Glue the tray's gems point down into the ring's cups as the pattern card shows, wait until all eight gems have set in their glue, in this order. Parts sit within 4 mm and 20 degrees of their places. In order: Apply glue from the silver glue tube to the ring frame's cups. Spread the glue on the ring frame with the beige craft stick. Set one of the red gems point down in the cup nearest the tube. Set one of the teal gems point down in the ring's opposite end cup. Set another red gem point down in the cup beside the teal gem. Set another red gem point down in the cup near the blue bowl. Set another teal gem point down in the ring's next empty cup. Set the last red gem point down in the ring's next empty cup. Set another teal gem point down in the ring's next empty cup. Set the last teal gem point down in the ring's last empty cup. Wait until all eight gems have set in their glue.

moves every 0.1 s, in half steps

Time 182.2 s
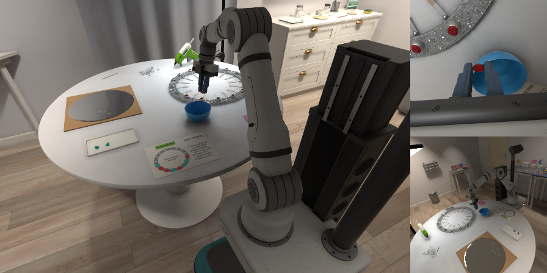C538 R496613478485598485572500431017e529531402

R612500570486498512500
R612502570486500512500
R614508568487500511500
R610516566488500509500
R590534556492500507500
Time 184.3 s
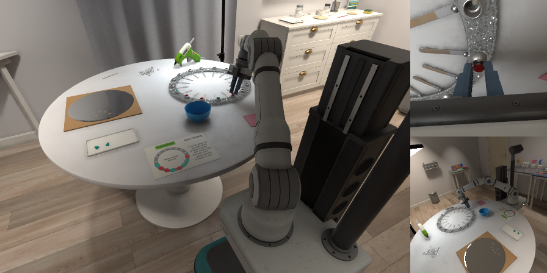C538 R533627500471591471573501431017e546554426

R500510500
hold
R500502500500500500510
R500502500500500500507
hold
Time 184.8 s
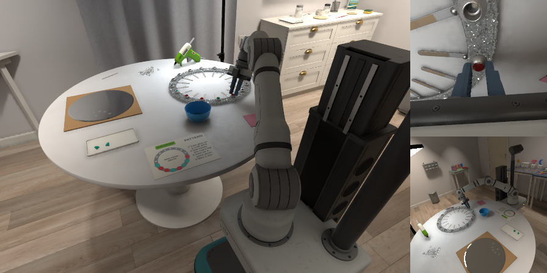C538 R533628499471591470573500431019e546554426

hold
hold
hold
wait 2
R497484498
R490466493500498500500
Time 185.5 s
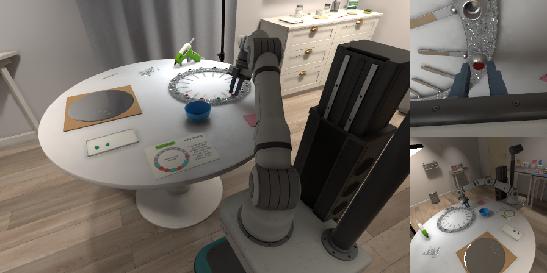C538 R533627499471591470573500431024e546554426

R476446485503492500500
R460436473506484499500
R434440454508476499500
R415454440510472497500
R401476432510466497500
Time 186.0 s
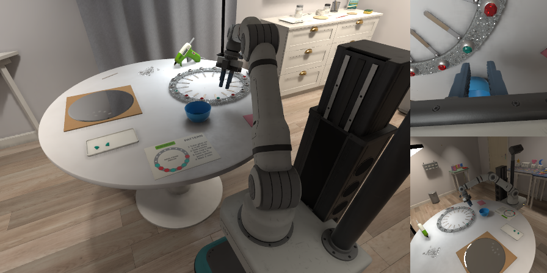C538 R518614489478593472584503445024e539542416

R399490431511462498500
R402500431511460498500
R402500431510458497500
R402498433508454496500
R402498433508452496500
